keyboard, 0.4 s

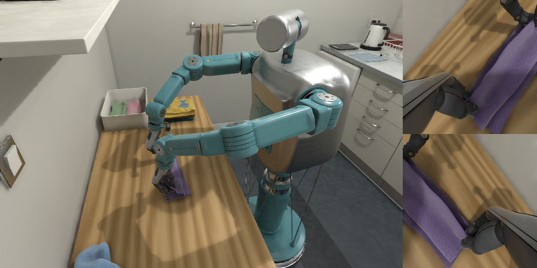R -179 733 919, 46 87 19, -81 50 -32, 0, tips 16 41 123, 22 51 126, 4 45 123. L -113 733 696, 49 87 5, 86 -50 9, 0, tips 16 -41 124, 22 -51 126, 3 -50 127. Base. Camera 772, 0 56 83, 100 0 0

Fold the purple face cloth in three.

R> a2 r2 s1 k1 j1 z43 thumb -5 -56 18 index 3 52 13 middle -1 35 5 L> a2 r2 s1 j1 z43 thumb -4 60 19 index 3 -51 12 middle -1 -38 7
